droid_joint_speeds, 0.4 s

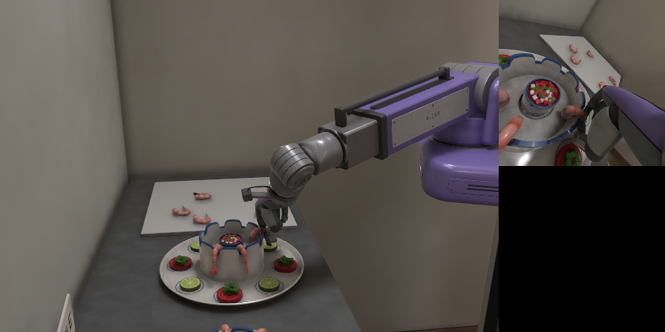R joints -50 80 71 -33 -92 110, 471 334 55, -2 3 -100, 53 -84 -3, 0, tips 17 37 104, 19 56 103, 6 35 82, -9 30 74, -18 31 66. Torso joints 703. Base. Camera 244 1231 532, 27 -91 -31, -96 -28 -1

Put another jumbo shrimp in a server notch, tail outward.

[0.01, 0.01, 0.008, 0.05, -0.05, 0.09, 1.00, 0.000, 0.000, 0.000, 0.000, 0.000, 0.000, 0.000, 0.000, 0.000, 0.000, 0.000, 0.000, 0.000, 0.000, 0.000, 0.000, 0.000, 0.000, 0.000]
